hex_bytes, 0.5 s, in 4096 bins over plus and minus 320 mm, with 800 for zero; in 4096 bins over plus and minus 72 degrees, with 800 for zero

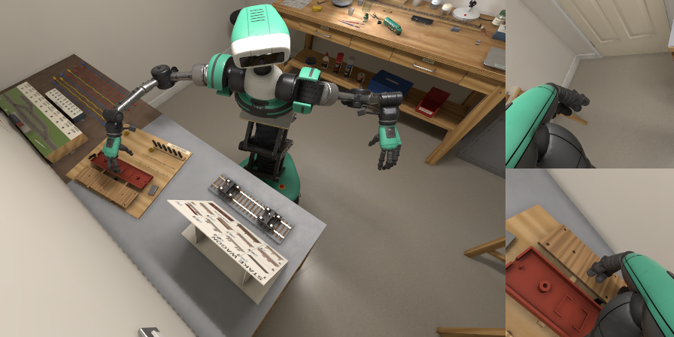R -653 882 635, 1 100 -1, -33 0 -94, 89, tips 15 -5 125, 24 99 125, 7 99 125, -10 40 66, -21 39 59. L 454 797 567, 0 100 0, -10 0 100, 96, tips 15 12 123, 21 -106 124, 4 -106 125, -13 -107 122, -28 -104 102. Base. Camera 1826, -5 84 55, 100 5 0

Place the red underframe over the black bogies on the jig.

6B982A8FB7FE8018CF130800800800800800800800800800800800800800800800800800800800800800000800800800800800800800800800800800800800800800800800800
